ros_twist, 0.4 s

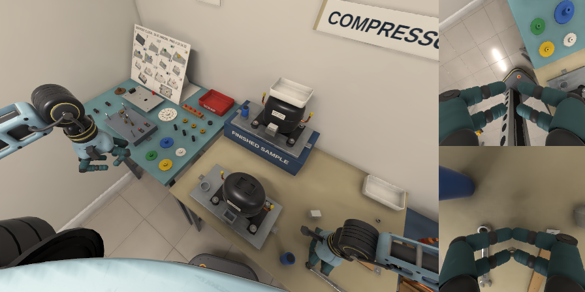R 260 -276 820, 0 0 -100, 96 -29 0, 0, tips 19 -6 108, 19 7 108, -19 10 109, -19 -10 108. L 317 387 1037, 0 0 -100, 63 -77 0, 14, tips 19 15 109, 19 -15 109, -19 -15 109, -19 15 109. Base. Camera 124 17 1492, 58 13 -80, 22 -97 0

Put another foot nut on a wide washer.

right_twist: {linear: {x: -0.043, y: 0.194, z: 0.117}, angular: {x: 0.00, y: 0.00, z: 0.12}}
right_gripper: {position: 0.000}
right_thumb: {thumb_x: 0.000, thumb_y: 0.000, thumb_z: 0.000}
right_index: {index_x: 0.000, index_y: 0.000, index_z: 0.000}
right_middle: {middle_x: 0.000, middle_y: 0.000, middle_z: 0.000}
right_ring: {ring_x: 0.000, ring_y: 0.000, ring_z: 0.000}
left_twist: {linear: {x: 0.000, y: 0.000, z: 0.000}, angular: {x: 0.00, y: 0.00, z: 0.00}}
left_gripper: {position: 0.014}
left_thumb: {thumb_x: 0.000, thumb_y: 0.000, thumb_z: 0.000}
left_index: {index_x: 0.000, index_y: 0.000, index_z: 0.000}
left_middle: {middle_x: 0.000, middle_y: 0.000, middle_z: 0.000}
left_ring: {ring_x: 0.000, ring_y: 0.000, ring_z: 0.000}
cmd_vel: {linear: {x: 0.000, y: 0.000}, angular: {z: 0.000}}
